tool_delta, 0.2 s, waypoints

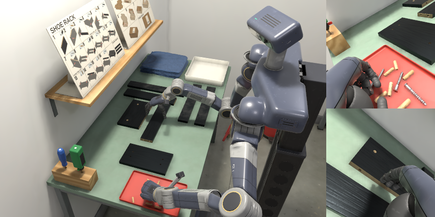R -36 1034 1256, 0 100 0, -95 0 31, 92, tips 15 -7 124, 21 100 125, 4 100 125, -12 101 122, -28 101 104. L -32 1063 748, 9 94 31, 81 11 -58, 8, tips 17 -31 106, 18 -64 108, 6 -43 74, -10 -40 66, -21 -39 59. Base. Camera 1093, 0 62 79, 100 0 0

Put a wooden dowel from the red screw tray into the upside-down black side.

R500500500500500500499t500499500i500499500m500499500r500500500l500500500 L510511504504505485499t500501500i500500500m500500500r500500500l501499500 B500500500
